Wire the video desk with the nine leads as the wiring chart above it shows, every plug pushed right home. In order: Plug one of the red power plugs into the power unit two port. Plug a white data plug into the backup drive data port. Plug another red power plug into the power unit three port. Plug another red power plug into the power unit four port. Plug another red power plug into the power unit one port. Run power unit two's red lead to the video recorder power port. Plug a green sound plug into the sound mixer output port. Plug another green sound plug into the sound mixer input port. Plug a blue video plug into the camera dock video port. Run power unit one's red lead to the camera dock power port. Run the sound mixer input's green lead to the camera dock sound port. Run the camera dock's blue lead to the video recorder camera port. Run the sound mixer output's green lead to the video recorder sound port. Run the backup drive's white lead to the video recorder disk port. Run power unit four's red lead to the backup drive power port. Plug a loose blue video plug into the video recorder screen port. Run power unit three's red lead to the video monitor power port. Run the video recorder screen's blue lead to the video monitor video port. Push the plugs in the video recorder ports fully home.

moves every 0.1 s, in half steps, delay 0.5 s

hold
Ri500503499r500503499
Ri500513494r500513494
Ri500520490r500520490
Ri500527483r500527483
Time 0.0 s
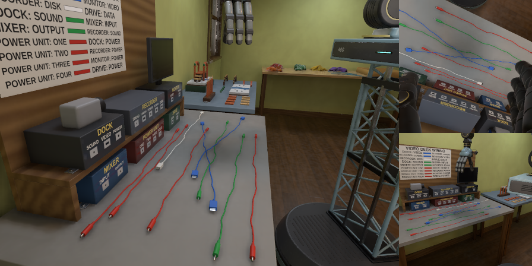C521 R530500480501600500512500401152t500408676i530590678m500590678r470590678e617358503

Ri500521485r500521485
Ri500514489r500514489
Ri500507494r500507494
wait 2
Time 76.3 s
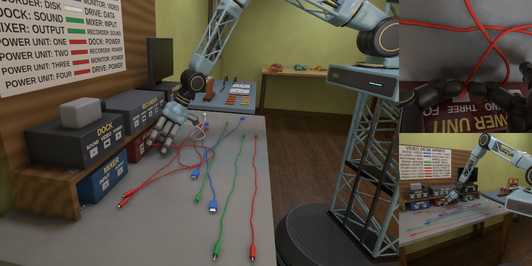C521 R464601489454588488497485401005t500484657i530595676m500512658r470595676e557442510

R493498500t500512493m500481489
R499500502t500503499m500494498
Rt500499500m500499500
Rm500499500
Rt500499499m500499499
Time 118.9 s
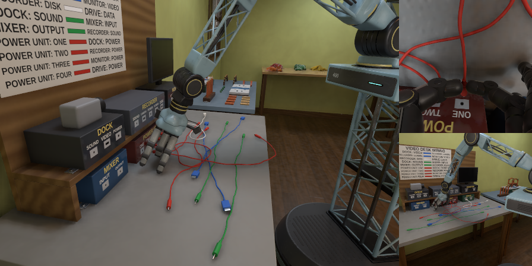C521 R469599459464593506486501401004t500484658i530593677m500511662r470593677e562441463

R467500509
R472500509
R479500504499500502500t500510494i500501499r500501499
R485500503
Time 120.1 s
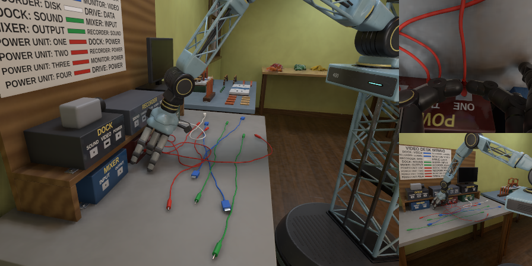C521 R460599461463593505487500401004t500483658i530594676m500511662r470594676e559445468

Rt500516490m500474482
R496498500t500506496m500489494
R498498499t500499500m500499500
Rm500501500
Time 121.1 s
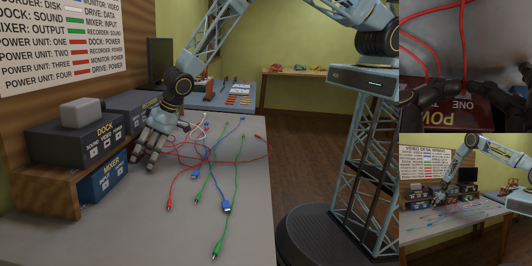C521 R459598460462593505487500401005t500482658i530594676m500511662r470594676e559445468

Ri500515490r500515490
R500500500500498500500t500501500i500513491r500513491
R500504500499486502500t500501500i500510493r500510493
R500510500497474505500t500502500i500507495m500498499r500506495
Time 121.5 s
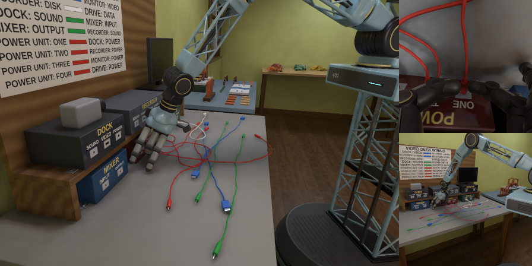C521 R459598460462593505487500401014t500479658i530600673m500516661r470600673e559445468

R497512501496468507500t500505500m500494499r500503497
R499512502494468506500m500495500r500502498
R498508503495478504500t500504500m500495500
Rt500499500m500499500
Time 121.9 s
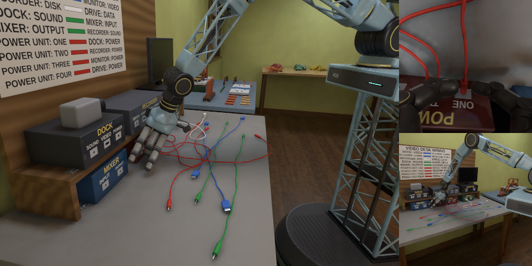C521 R459598460462593505487500401018t500478658i530618662m500519661r470618662e559445468

Rt500505497i500499500m500489494r500497502
R497502501t500512493i500496503m500478487r500493506
Rt500515491i500492506m500476484r500493506
Rt500516491i500493506m500477486r500492506
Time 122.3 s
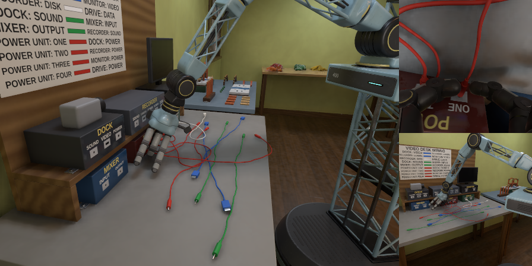C521 R459601460459591495508498400010t500482658i530624658m500515660r470624657e556446479

R495502501t500518489i500495503m500476484r500492506
Rt500520487i500497502m500473482r500492506
Ri500497502r500492505
Ri500494504r500492505
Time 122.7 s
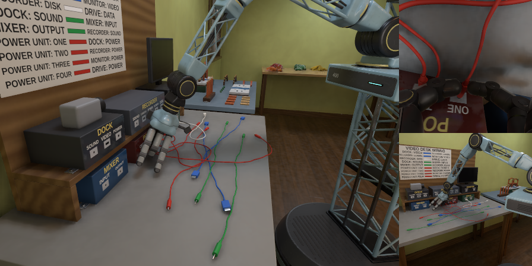C521 R459601460459591492512497401005t500482658i530617663m500511658r470620661e556446483

Ri500495503r500492505
Rt500520487r500492505
R496500500
R495498497498506499500i500498501
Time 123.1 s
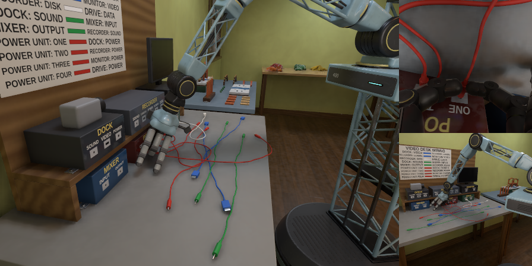C521 R459601461459591493511497401004t500483658i530610669m500511658r470611668e556446483

R493496496499514495500
R492494493499516495500i500497501m500472481
R492492493499514495500
R489494496499510497500i500497501
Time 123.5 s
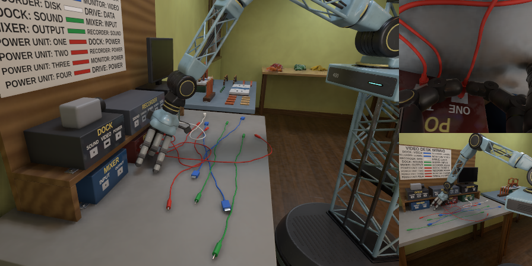C521 R459601461459591493511497401004t500483658i530605672m500511658r470601674e556446483

R482494499i500495502
R479494500
R476492502i500495502
hold
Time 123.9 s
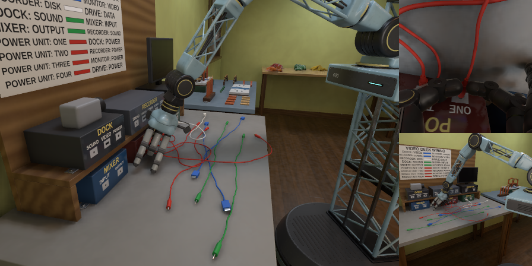C521 R459601460461592496502496400004t500484658i530601673m500511658r470599675e556447480

hold
hold
R494498499
R498500499t500515490i500507497m500478487r500505497
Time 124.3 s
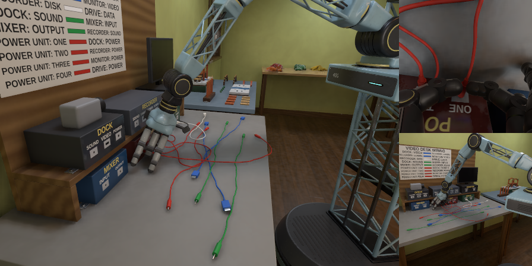C521 R458601460463593497498496400004t500484658i530597675m500511658r470599675e556448479

R500500500t500505496i500520489m500494496r500514492
Rt500497499m500506501r500523484
R497500498t500495500i500519487m500509502
R498500496t500495500i500514489m500509502
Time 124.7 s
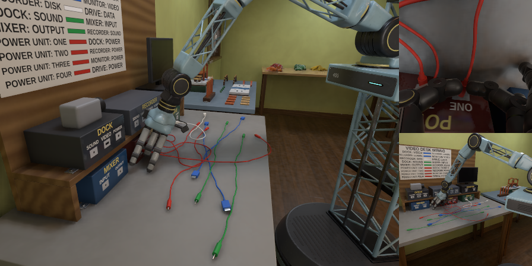C521 R457600460462593497498496400004t500484658i530594676m500511658r470599675e556447479

Rt500496500i500510492m500505501r500508493
Rt500497500m500501500r500505496
Rr500505496
hold
